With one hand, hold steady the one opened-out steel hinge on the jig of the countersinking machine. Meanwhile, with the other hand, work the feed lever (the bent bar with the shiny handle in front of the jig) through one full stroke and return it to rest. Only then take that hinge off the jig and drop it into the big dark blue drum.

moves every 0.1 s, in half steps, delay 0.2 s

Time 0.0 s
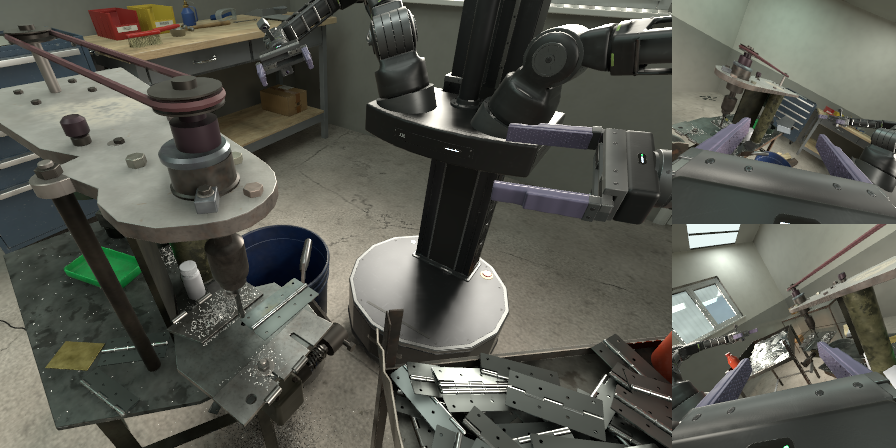C537 R468557484523507403406528480110e519515587 L554553360410507543540476588110e662524397

hold
R499500494504500501500 L493502503504498501500
R497502483510502502500 L485508505510494502500
R496504471518504501500 L470516506518488503500
R495504460524506503497 L457524510526484505500
R495506454526506503500 L447534512527482507500
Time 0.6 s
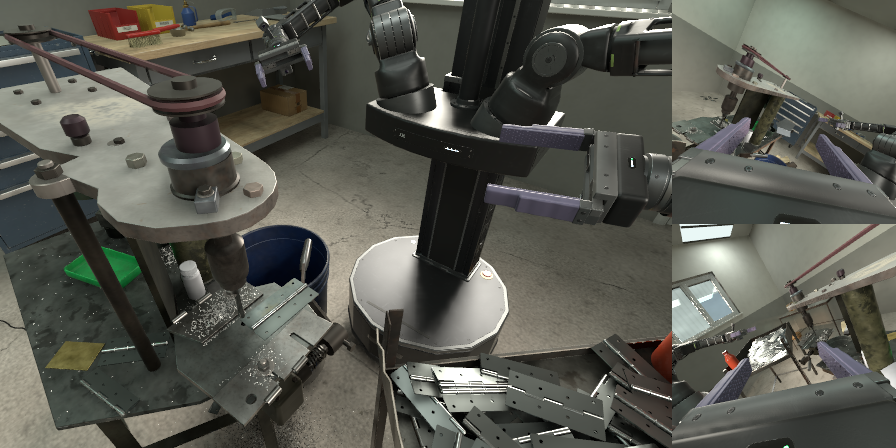C537 R467558481521515403406529484110e518511585 L550555361408502539536470588110e663526397

R497508453528506503489 L440540513529482508489
R499510451527506505500 L438546514529484508500
R499512453527506505487 L436554516527484509481e494586491
R501512453527506505500 L434560514527486509500
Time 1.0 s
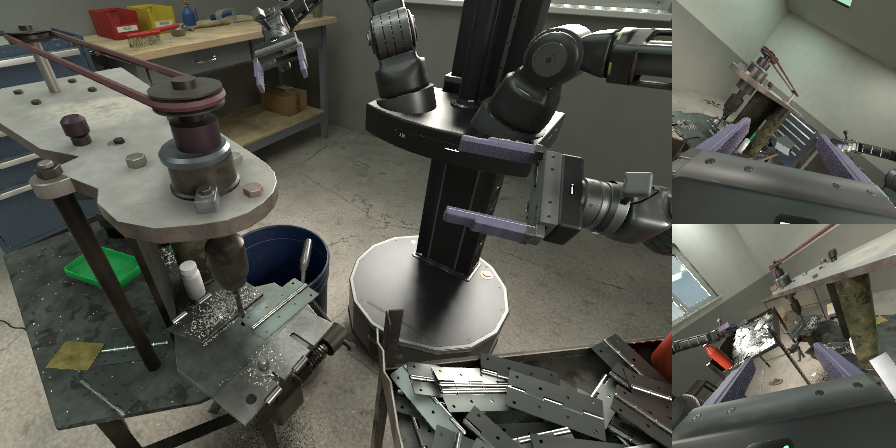C537 R467560470516535408404528494096e517498577 L538564364404490526528452583110e663537395

R505514452527506507487 L435562512527486509479
R507518453527506507500 L439564511527484507500
R509520453527506507487 L441564511529484506489
R510520451525504509500 L446564508530484504500
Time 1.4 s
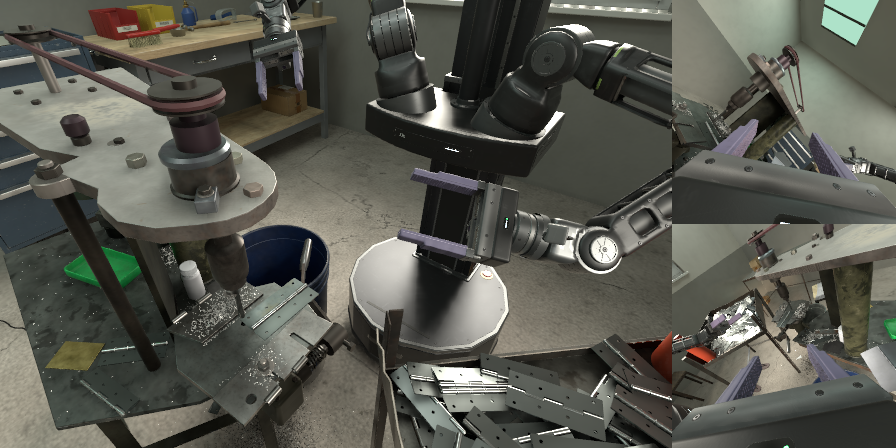C537 R467563459510555417403524504074e515486565 L523577366403478512523438575083e658559394

R512524449525504509487 L450562507530484502492
R516528448524504511500 L454558505531482500500
R519532447524504511487 L458552504529482499492e477590544
R519534447522502510500 L463548503529482499500e478586551
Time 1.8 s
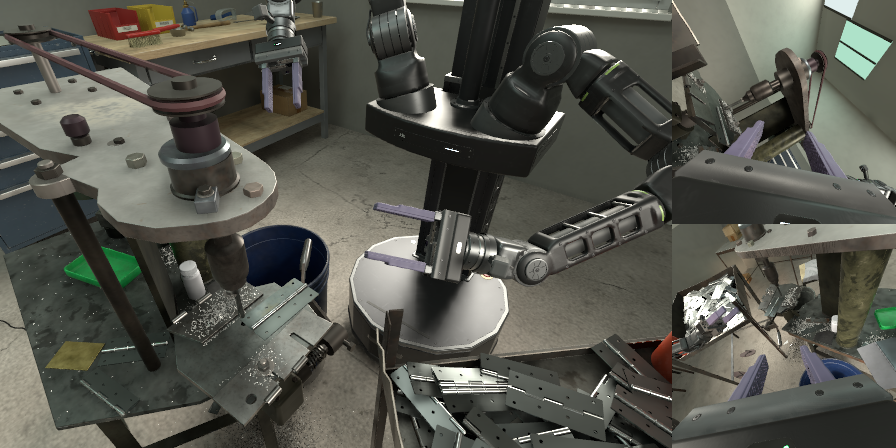C537 R470569447504571430402516511053e513476551 L512591367403475494517422560067e652578398

R519538447520502510487 L467546500529480498491
R521542445516500511500 L471540502529482498500
R523546443514500511487 L475534501525486499492e476554548
R523548445513500509500 L479530502521488498500e478540539
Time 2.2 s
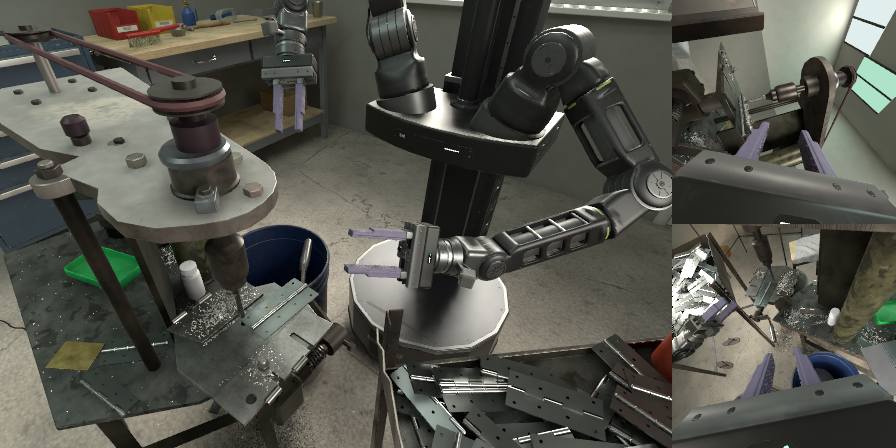C537 R474578435497582442401506513031e509471532 L504601367405479476509410543050e646596410

R523550445509498508487 L484526501519488498492e483526525
R519552447505498507500 L485520503517488497500e486512508
R517554446503498507500 L485520503516490499500e487504495
R514554448499496504500 L485520501516490499500e485502491
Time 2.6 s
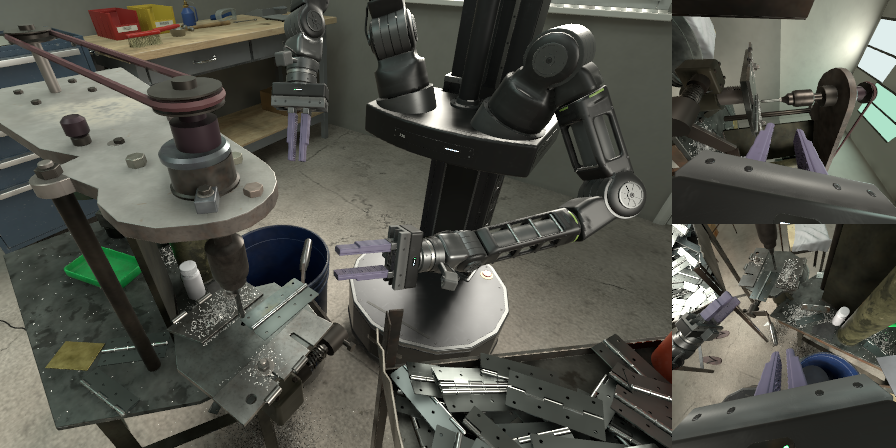C537 R479590422493586449401499513008e505470511 L499608368408484465505405530035e642602415

R512556449 L488522500517488497500e485500491
R510556451494496501500 L485522501519488498500e482500490
R508556451492496500500 L485524501521488498500e478500488
R503552452490496500500 L485524503521488498500e476500485
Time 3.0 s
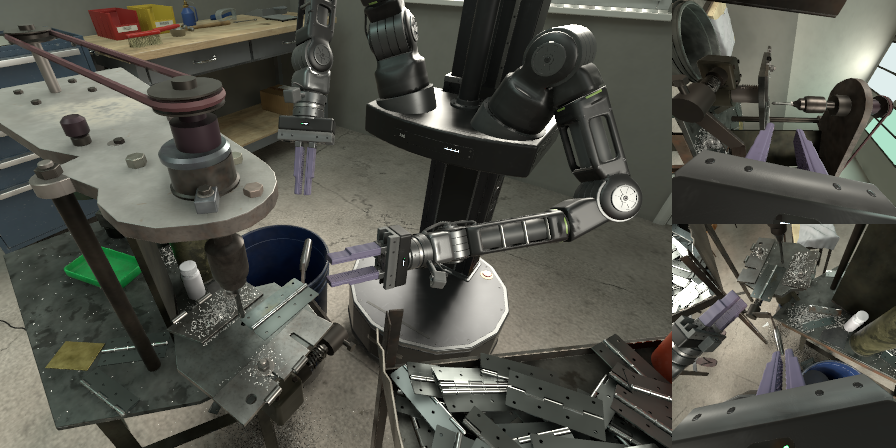C537 R483603410493585448401498510008e497477494 L496613367411491456502401517035e638602412

R501548455490496498500 L485524503519488498500e476498485
R498538467492498498500 L489520502517490497500e478496486
R498524479494498499500 L494512501513492498500e485494485
R498512489496498499500 L498504502506496499500e490494488
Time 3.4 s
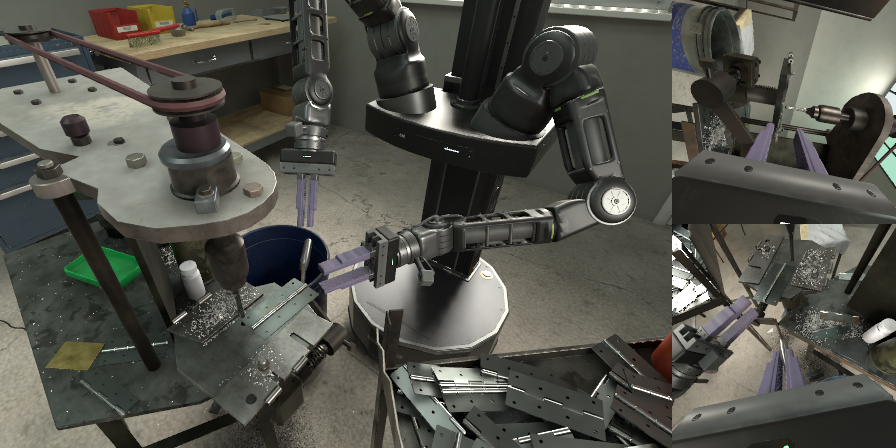C537 R483615400495582443400500508008e486488486 L493618368415499448500400502035e633601409

hold
L500500502
hold
hold
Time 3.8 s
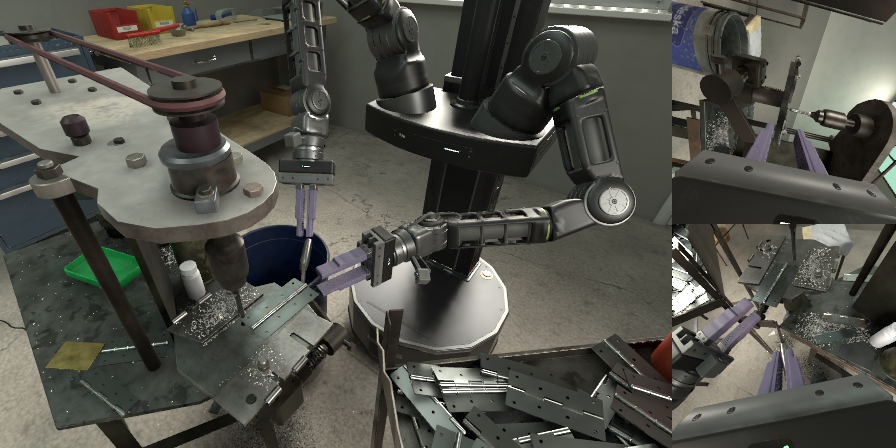C537 R483616398496581442400500507008e484491486 L492619368416501446499400499035e632601408

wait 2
L502496500
R502498502 L502494502
L502496502
hold
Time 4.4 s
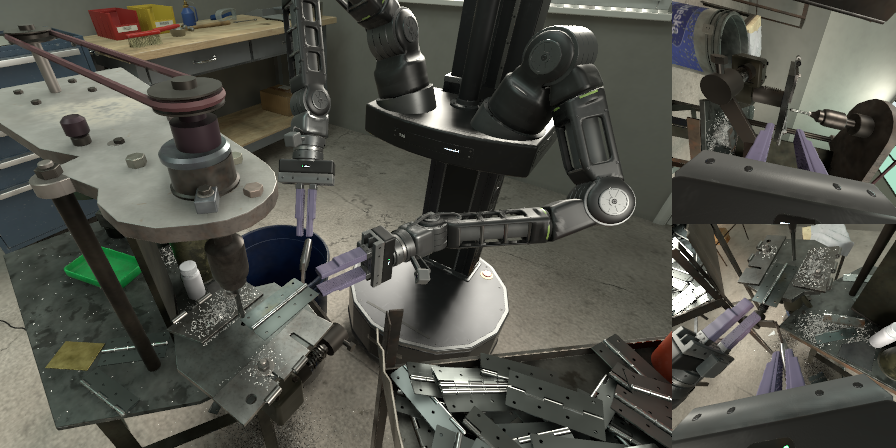C537 R483616398496581442400500507008e484491486 L492619368416501446499400499035e632600408

R500498502
R500500502 L498498500
R503510496 L485500491e481490482
R503520493 L475500483e468480465
R503524493 L469500480e461476462
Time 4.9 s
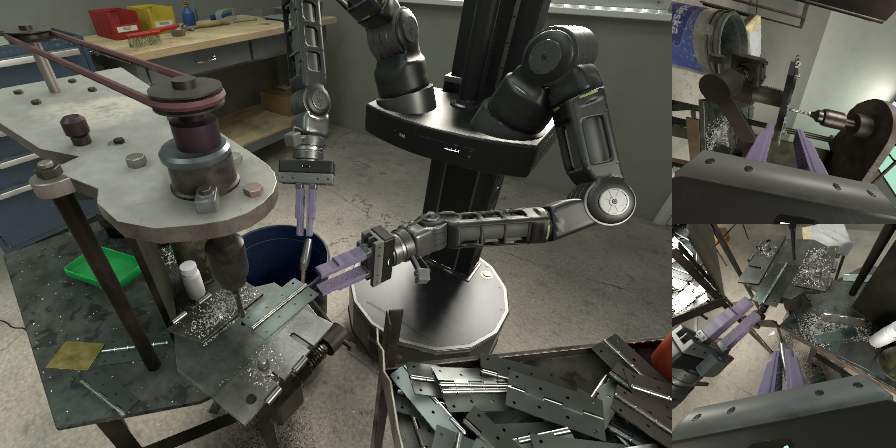C537 R483617398496581442400500507008e484492485 L491619367416501446499400499035e631600406

R503522493 L469498482500500500489e460476464
R503516494 L478498486e468478473
R502510498 L487498491e481484482
R502504500 Le489492492
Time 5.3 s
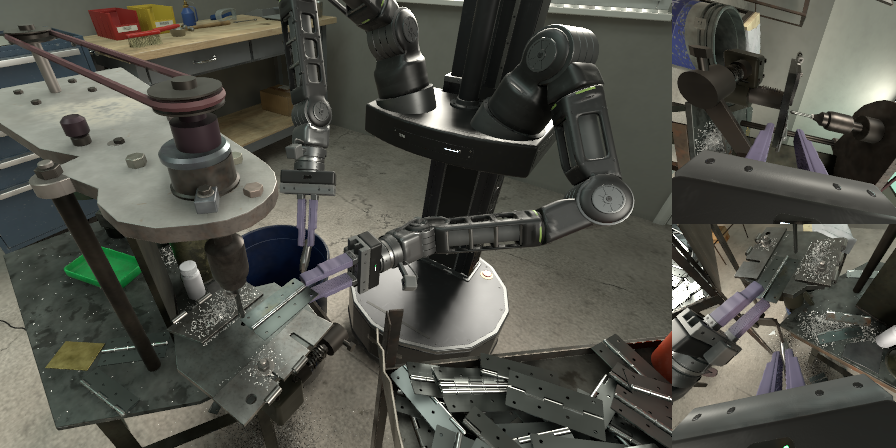C537 R484622396496581442400500507008e482496482 L484619363416501446499400499035e623594399

hold
hold
L500498502500500500476
hold
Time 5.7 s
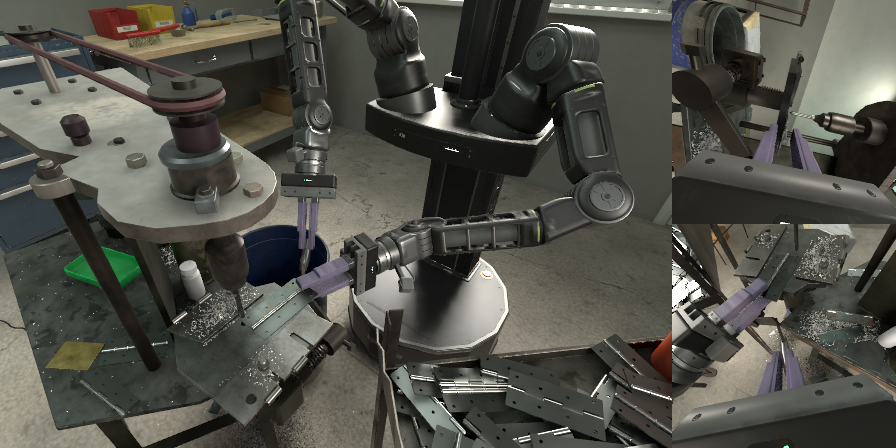C537 R484623396496581442400500507008e482496481 L484619362416501446499400499024e622593398

hold
hold
hold
hold
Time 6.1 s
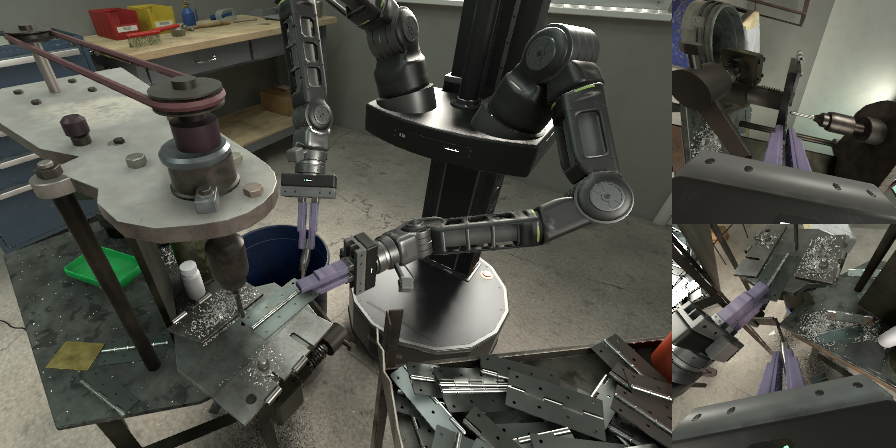C537 R484623396496581442400500507008e482496481 L484619362416501446500400500008e622593398

R497510504 L502500502e499494494
R493520507 L503500505e496488487
R492526509 L503496505e497484485
R492536511 L504494503e497484485
R492542511 L500492502e497484485
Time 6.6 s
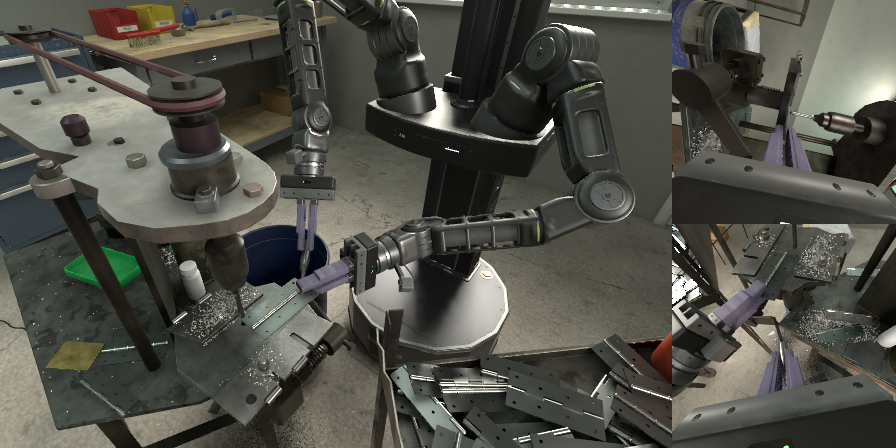C537 R483625396496581441400500507009e479499482 L484619363416500446500400500008e621591396

R492544511 L500492502e495482485
R494544509 L500492502e495482485
R497544507 L500492500e494482487
R497542507 L500492500e494482487
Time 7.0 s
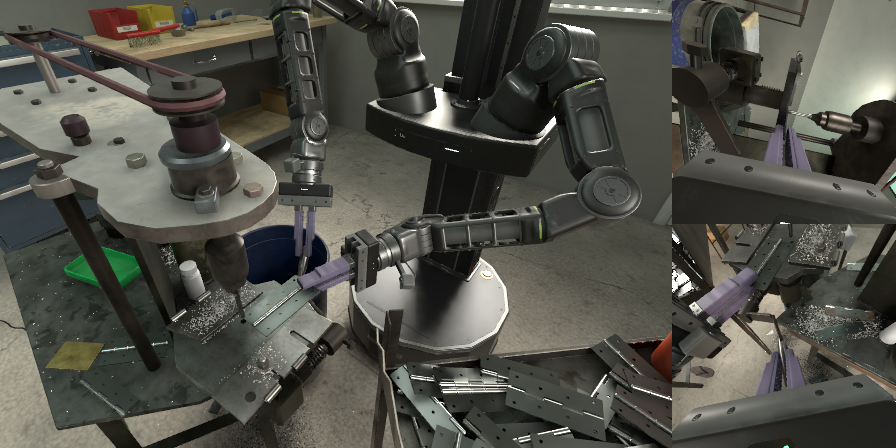C537 R481631398496580441400500507010e475505481 L484617363416500446500400500008e621588392

R499540506 L500494500e494480487
R501536504502500500497 L500494502e492482486
R501532504 L500496500e492484488
R502528502502500500505 Le495490493
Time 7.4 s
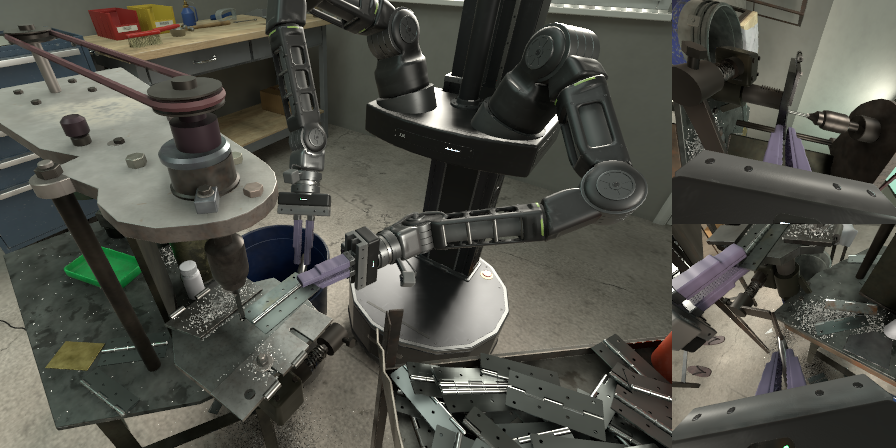C537 R480637398496580441400500507010e473510480 L484615363416500446500400500008e619584390

R502524502502500498507 L500498500
R502518502502502498505
hold
hold
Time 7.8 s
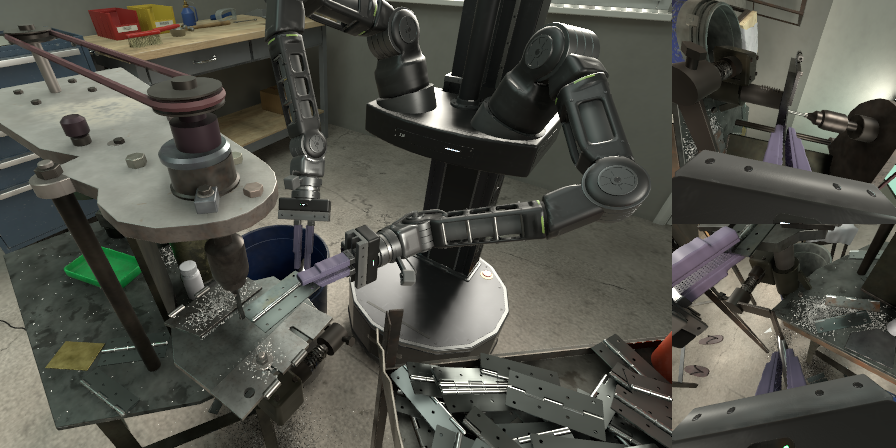C537 R480640399496580441400500507010e473512480 L484615363416500446500400500008e619582389

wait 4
R504508503 L500502500
R504498503 L500504500
R504488501 L500506500
R504482501 L500508500
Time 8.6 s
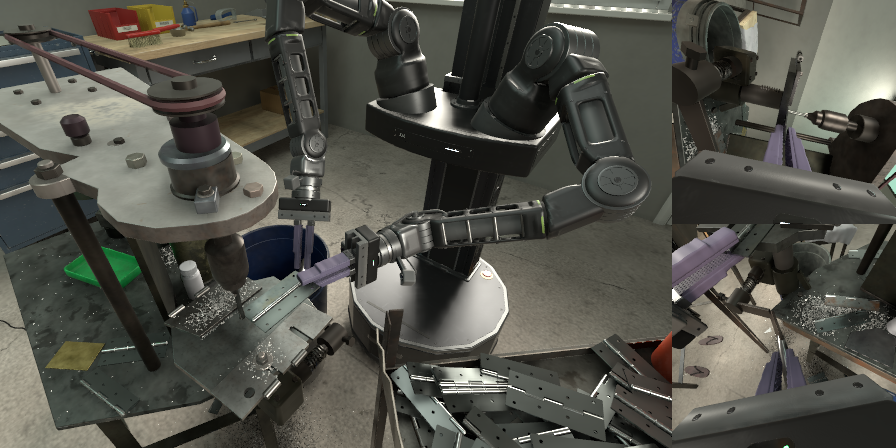C537 R480639398495581441400500508010e473510480 L484615363416500446500400500008e619582389

R506478501500500500508 L500510500
R506476499 L500510500
R508476500 L500510500
R508478500 L502510500
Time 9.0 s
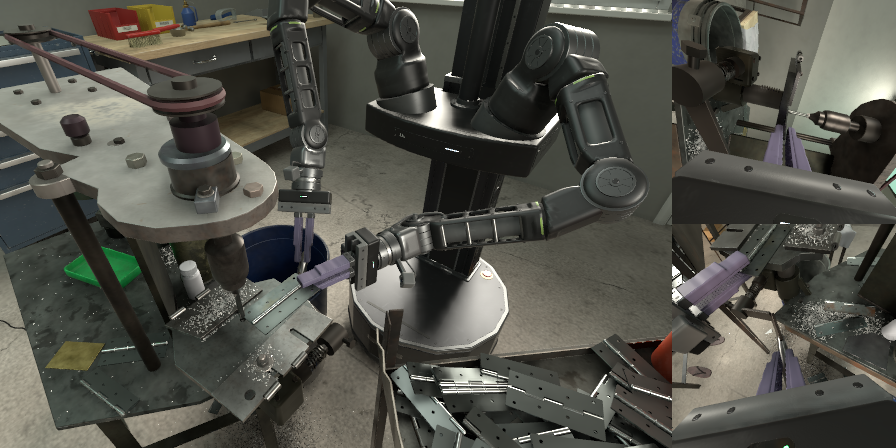C537 R481632398495580440400499508008e476504481 L484617363416500446500400500008e618583389

R506492501502500498500
hold
R501510506
L500500502
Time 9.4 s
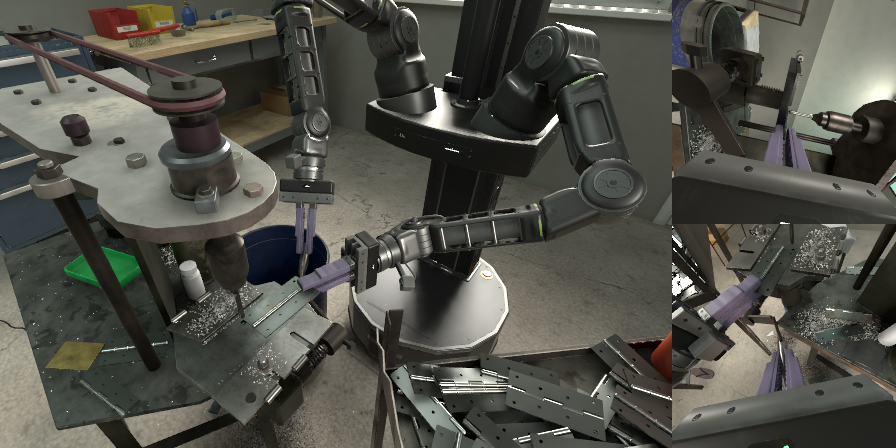C537 R482627397495580441400500507008e478501482 L484618363416500446500400500008e618584389

hold
R500498502500500500500 L500498502500500500500
hold
hold
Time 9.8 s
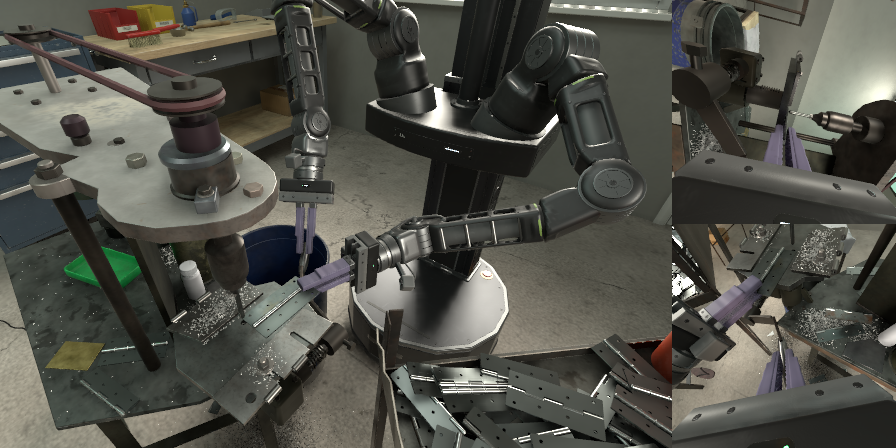C537 R482626397496580440400500507009e478500482 L484618363416500446500400500008e618584390

R497510504
hold
R497508504 L500498500
R501504504504502501500 L500502500
R504498503 L500504502
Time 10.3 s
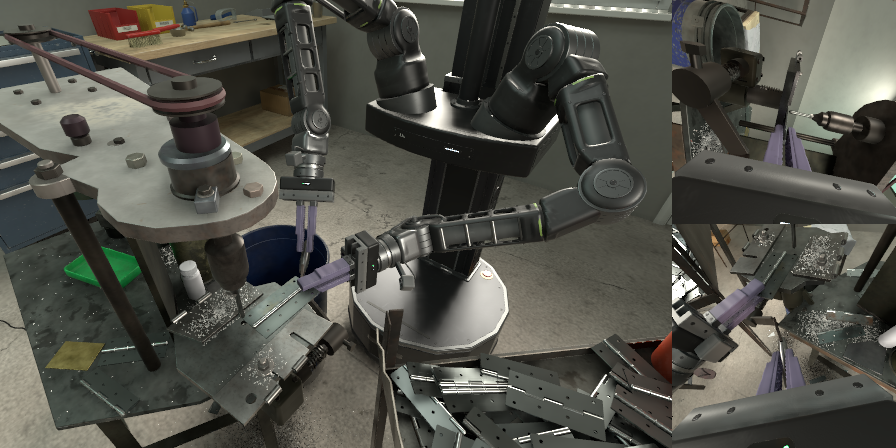C537 R483625396496580440400500507009e478500483 L484618363416501446499400499007e618584389

R506494501504502499500
R508492500
R508490500
hold
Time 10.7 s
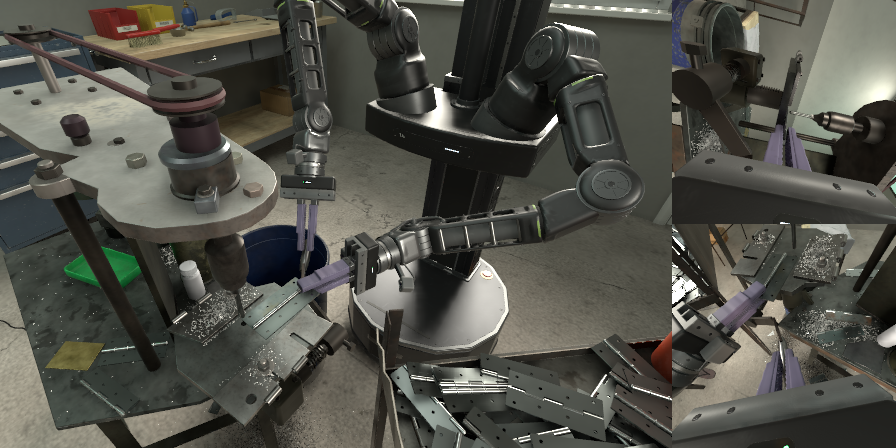C537 R484624396495581442400500508007e482497481 L484619363416500446500400500007e618584390

hold
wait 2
L502502500
hold
hold
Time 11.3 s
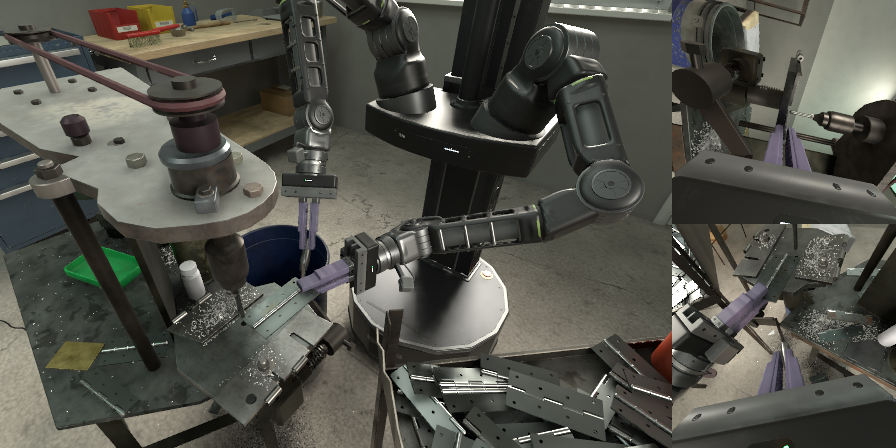C537 R484623396495581442400500508007e482496481 L484619363416500446500400500008e618584390

R497480507500504500510 L505494505
R491460517500510500531 L510486512
R486438530500514500500 L518478524500502500500
R480426541500520500540 L521476530498504500500
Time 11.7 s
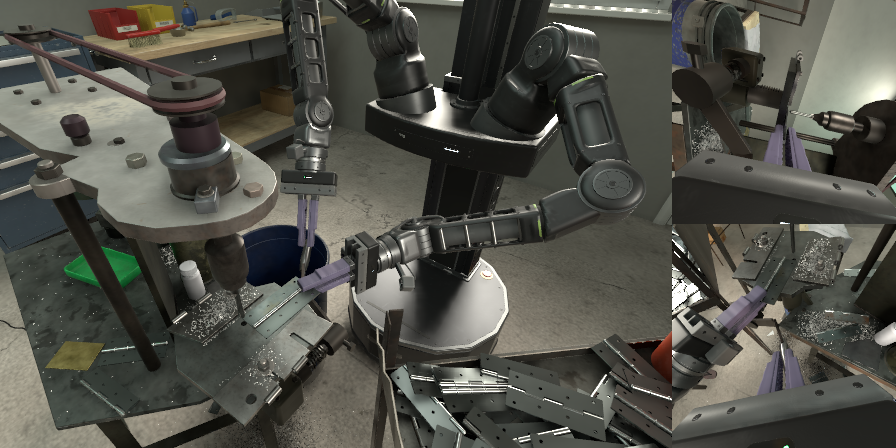C537 R483619397493581442401500512007e484492483 L485618364416501446499400499008e619583389

R476422548500522500540 L521478530498510500500
R473426554502522500540 L518482532500514500500
R470432557502522500540 L519484530500516498500
R470438559502520500500 L517486530500516498500
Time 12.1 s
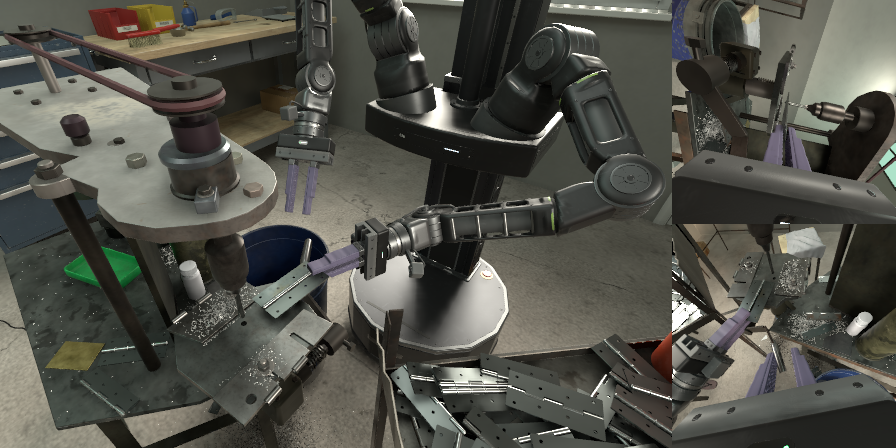C537 R478602408484581444404500527035e495478495 L489614371412502452498400499007e625579388

R474450552502516500500 L513488525500512500500
R480464539502514500500 L510490520500510500500
R481472535502512500500 L509492516500508500500
R483470533502510502500 L511492516500508500500
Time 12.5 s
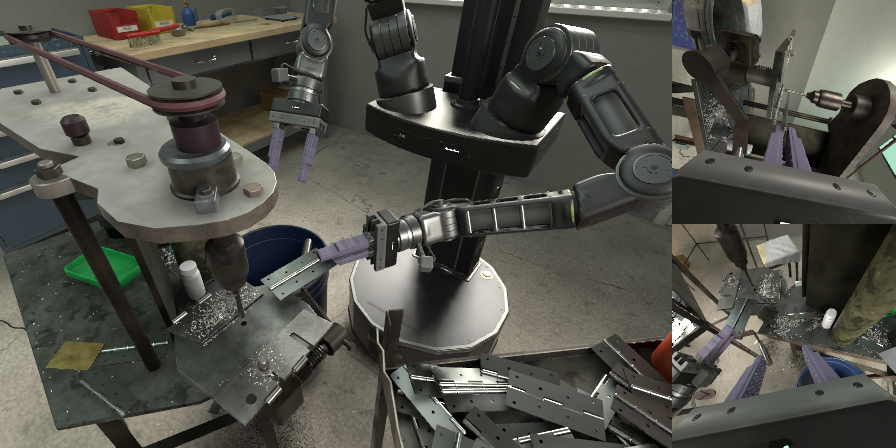C537 R472591418477582447408500539066e508470505 L492611376408503461497400499007e630575386

R483470535500512502500 L511492518500508500500
R483470537500512500500 L510492520500510500500
R481470537502512500500 L509492518500510500500
R484472529502510500500 L508494514500508500500
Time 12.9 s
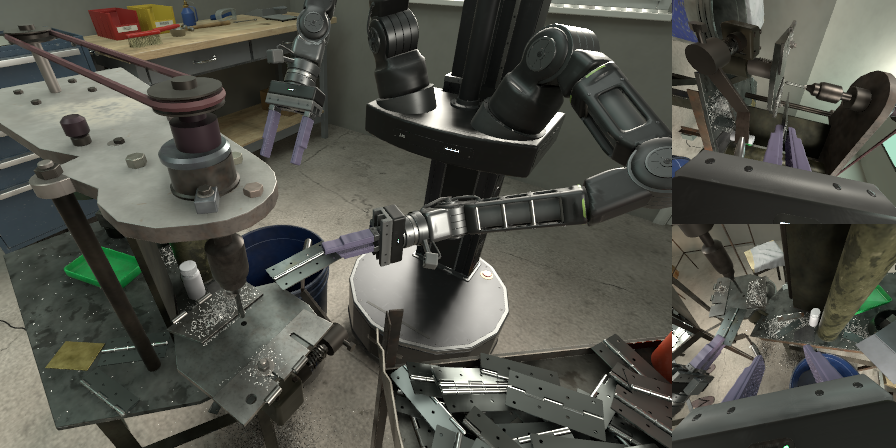C537 R468585426473582449412500547066e517466509 L494610380406504467496400499007e634572386

R487478524500508502500 L506494511
R491488515 L505496507498502500500
R497494507
L500498502
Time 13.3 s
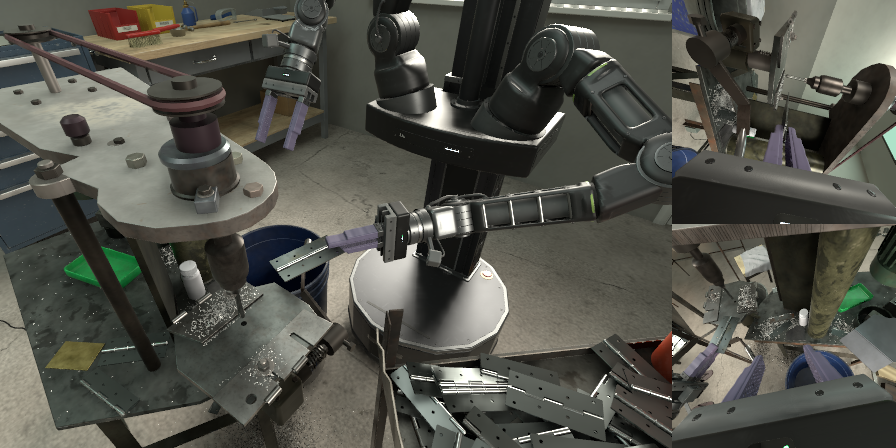C537 R465580431470581450415500552066e525465510 L496609382404504471496400499007e636570386

hold
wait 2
L500496502
hold
hold
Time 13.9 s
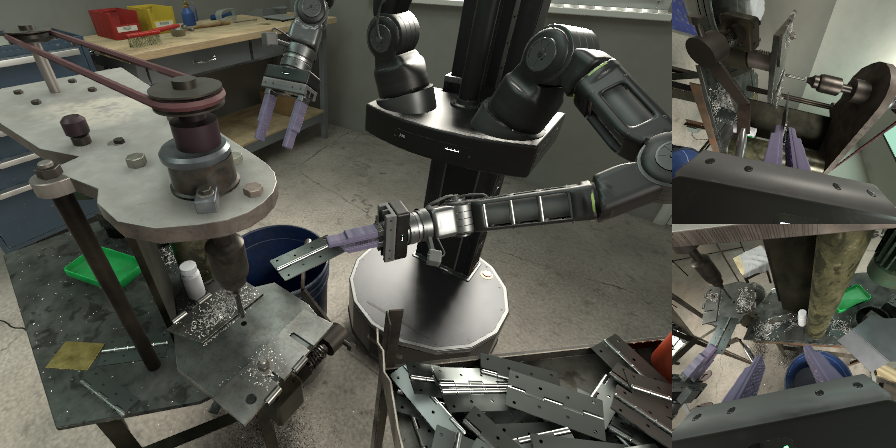C537 R465580431470582451415500552066e526465510 L496609382404505471495400499007e635570386

hold
L498494520502508498500e504498501
L496492542503516496500
L491492566503522494500
L487494585503530493500
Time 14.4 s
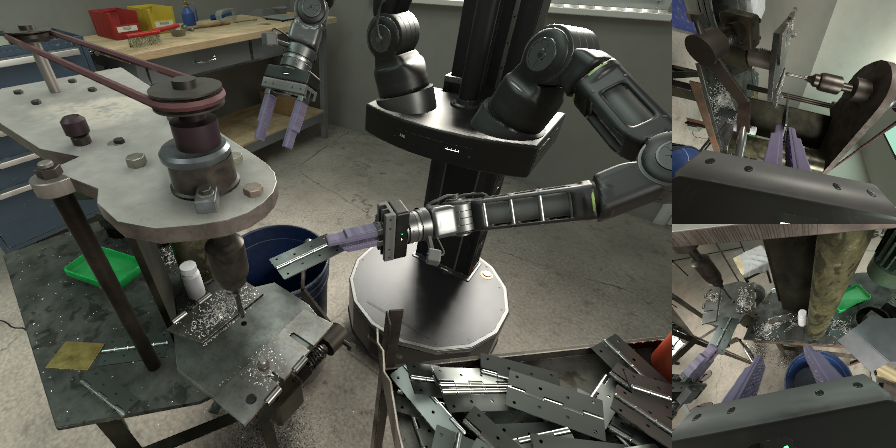C537 R465580431470582451415500552066e526465510 L495609385403506475494400498007e636568385

L486502595504532491500
L485510597502532488500
L483520599503530486500
L481526596503528486500e451492488
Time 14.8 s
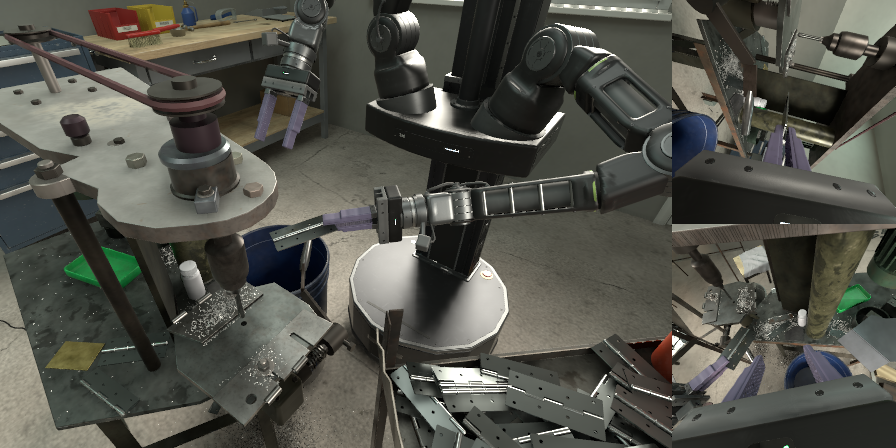C537 R465580431470582451415500552066e526465510 L492609404401513497487401497007e631563382

L480534594503528486500
L480542592501526484500
L478548590499524484500
L475552585498524481500
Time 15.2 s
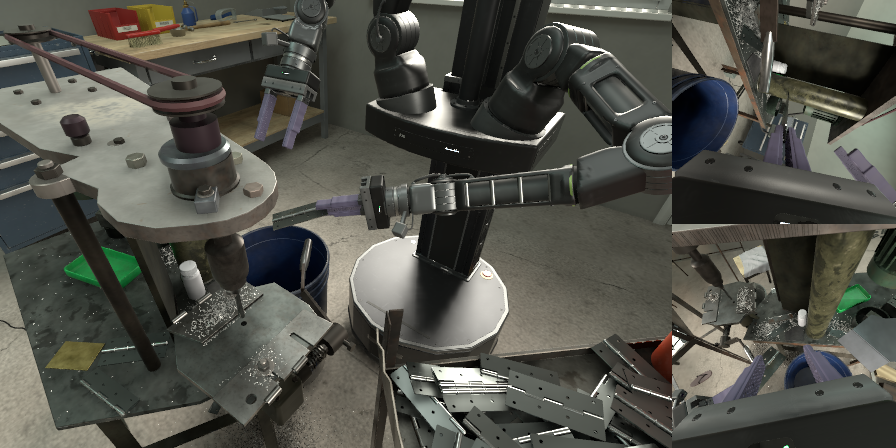C537 R465580431470582451415500552066e526465510 L487616425405524519476403499007e618561379

L474556581496522481500
L473562576494520480500
L472566568494520478500
L470568561492518478500
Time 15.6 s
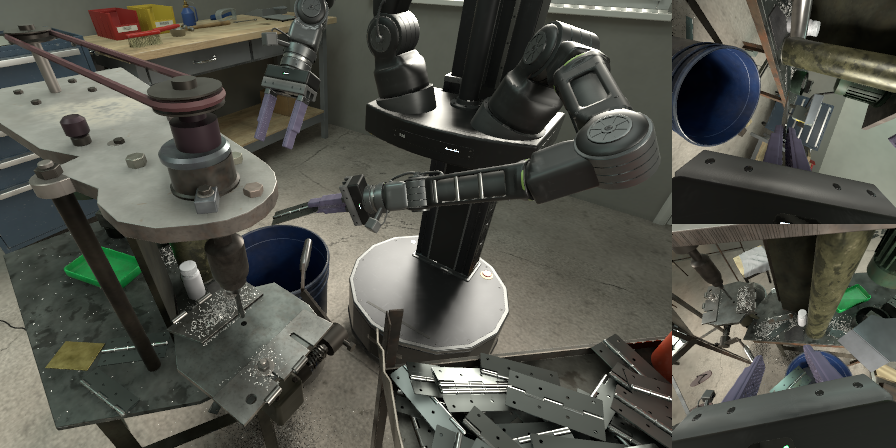C537 R465580431470582451415500552066e526465510 L481629443414538535462408507007e596557380

L467570555488516479500
L467574544486516479500
L463572534484516477500e396476563
L461570521482514478500e402478573
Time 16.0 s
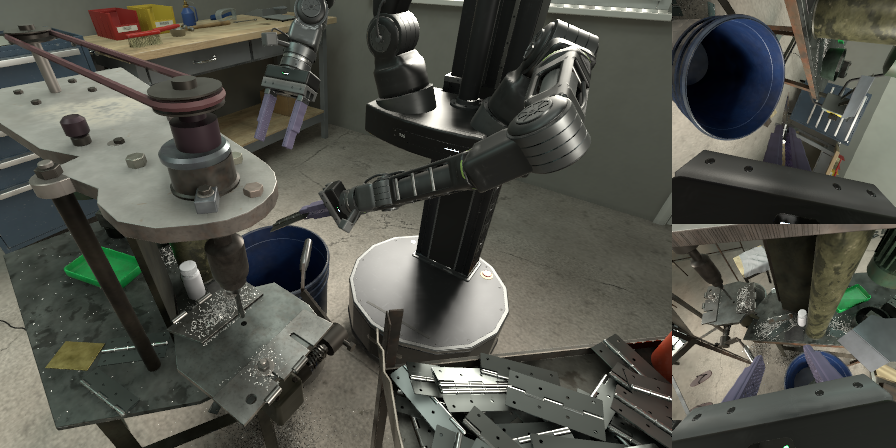C537 R465580431470582451415500552066e526465510 L474645456427554543449416519007e573554389

L460564506480514480500
L459558492477512481500
L463548481477510483500
L468534475480508486500
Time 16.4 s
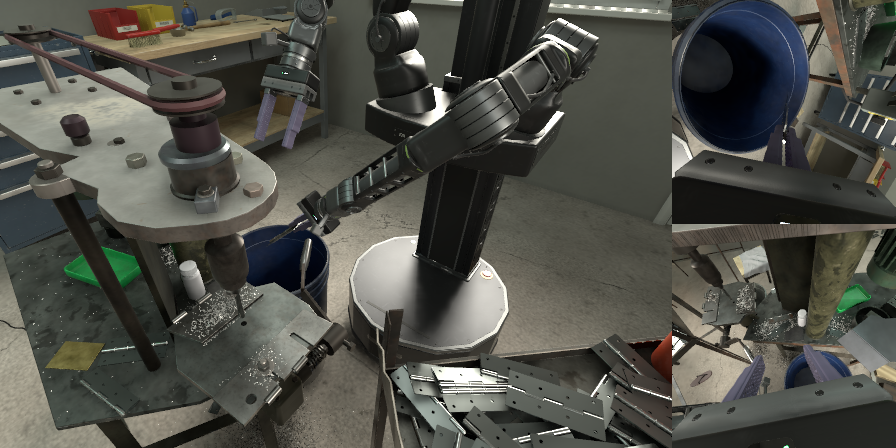C537 R465580431470582451415500552066e525465510 L465661460443571542439430536007e555553405

L478522477485506491500
L489512484489504496500
L496502491
R504498501
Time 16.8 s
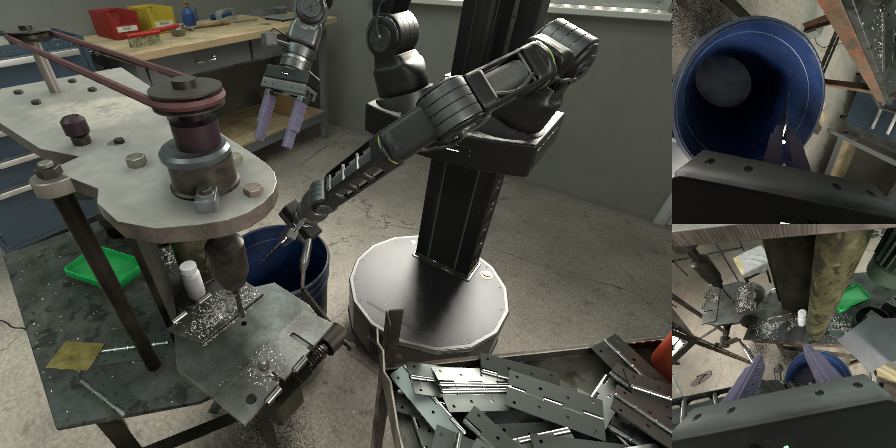C537 R465580431470582451415500552066e525465510 L458669455453581535435441549007e548555414

L502498500500500500500
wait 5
L502498498
hold
hold
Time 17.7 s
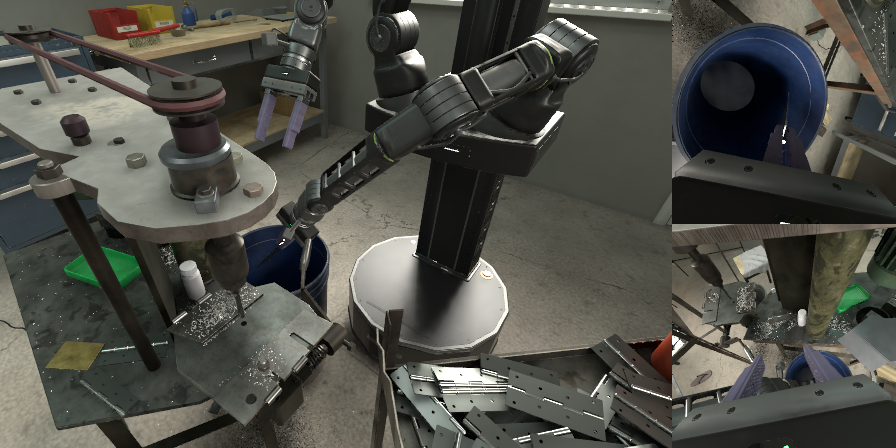C537 R465580431470582451415500552066e525465510 L458669455454582534435443550007e548555414

hold
L502498500500500500526
hold
hold
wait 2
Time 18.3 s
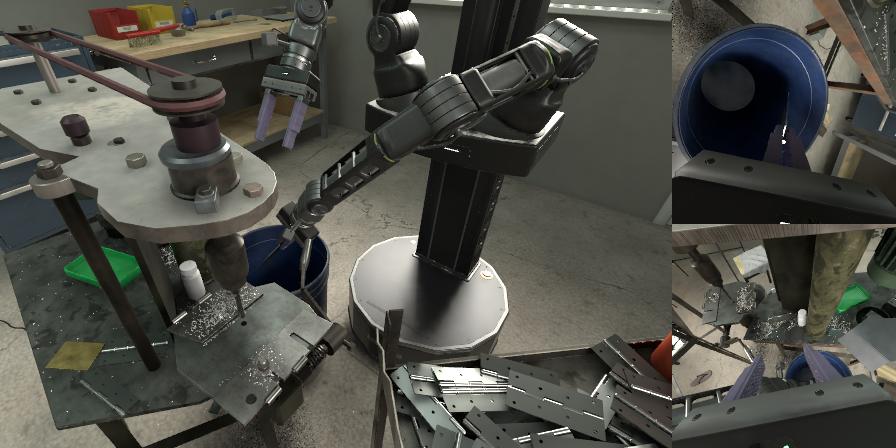C537 R465580431470582451415500552066e525465510 L458669454454582534435443550013e548555414

hold
hold
hold
L504486499500500500517
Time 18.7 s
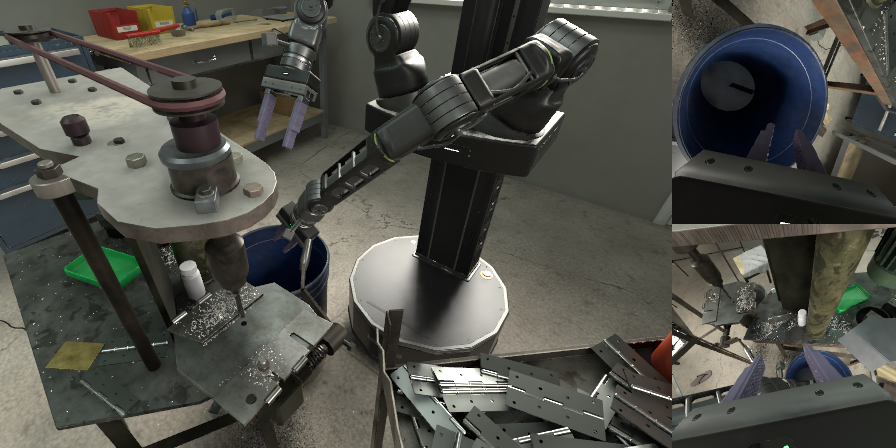C537 R465580431470582451415500552066e525465510 L458669454454582534435443550033e548555414

L509464494
L514438491500500500533
L519422487
L521412486
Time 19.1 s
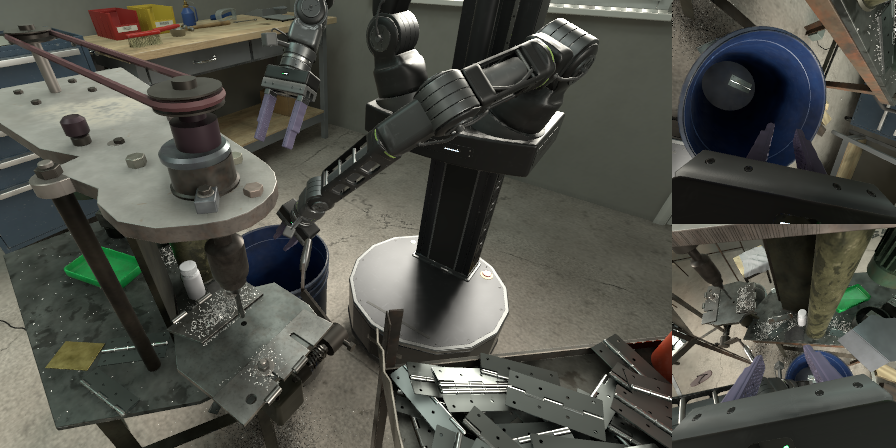C537 R465580431470582451415500552066e525465510 L459664453454582534435443550036e549547411

L523410486e529430467
L521422488e530444471
L514444491
L509466498
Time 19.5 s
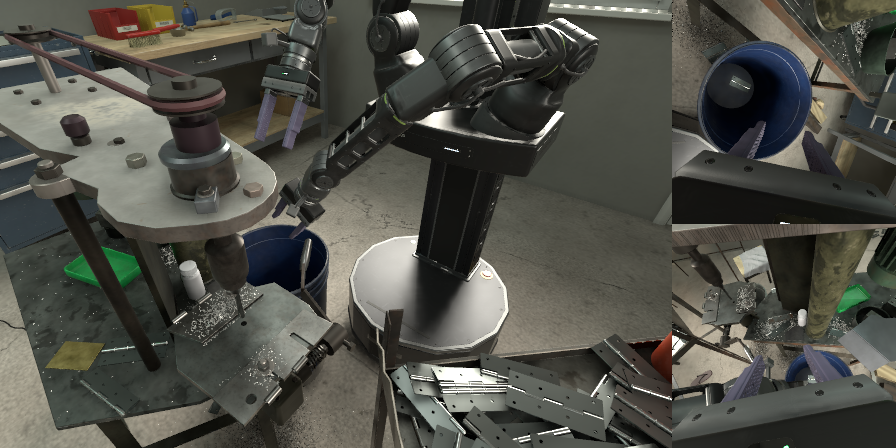C537 R465580431470582451415500552066e526465510 L463645450454582534435443550066e554530406

hold
hold
hold
hold
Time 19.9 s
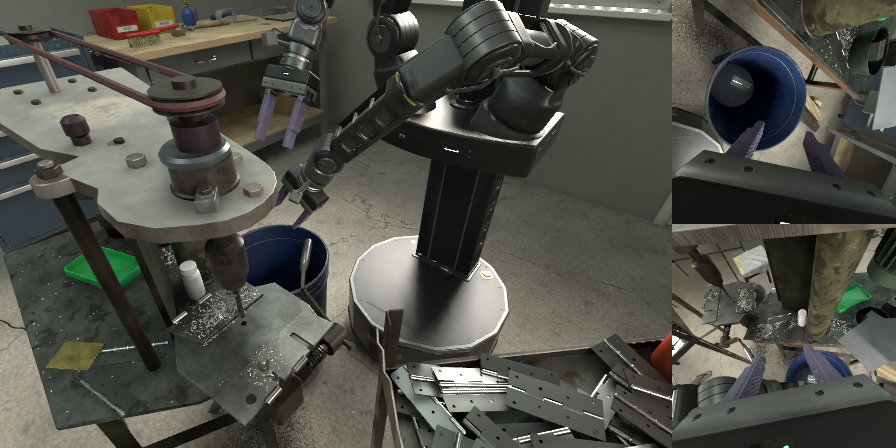C537 R465580431470582451415500552066e526465510 L465639449454582534435443550066e555527405

hold
hold
hold
hold
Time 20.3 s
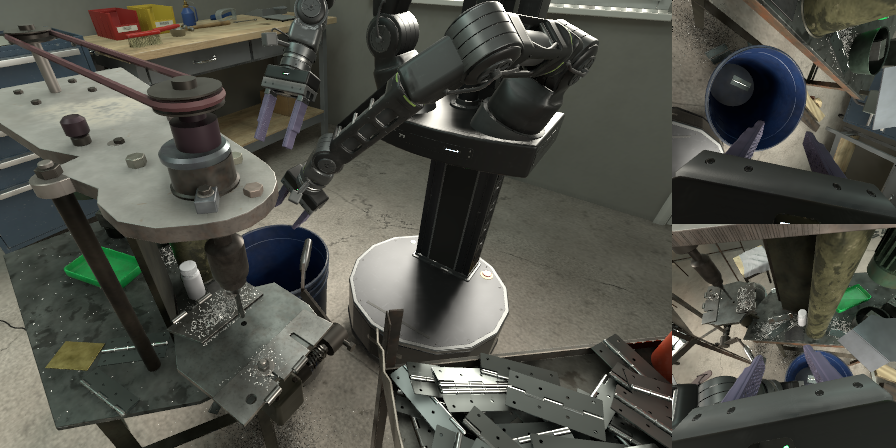C537 R465580431470582451415500552066e526465510 L465639449454582534435443550066e556527404

hold
hold
hold
hold
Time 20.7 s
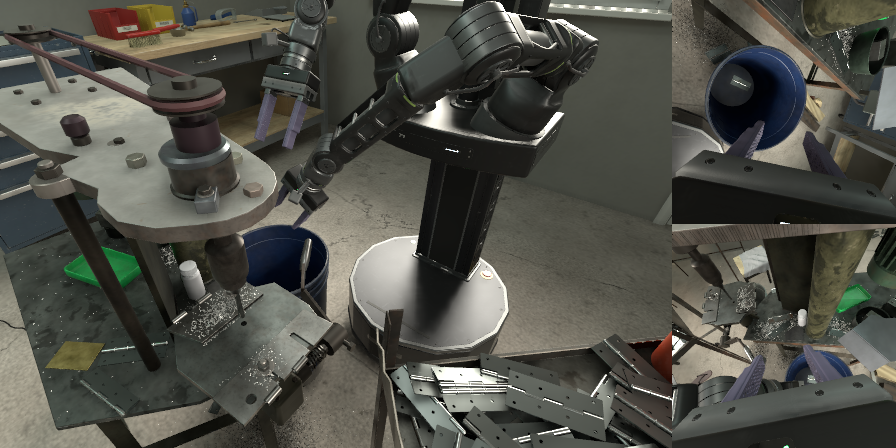C537 R465580431470582451415500552066e526465510 L465639449454582534435443550066e556527404

R502498500
done
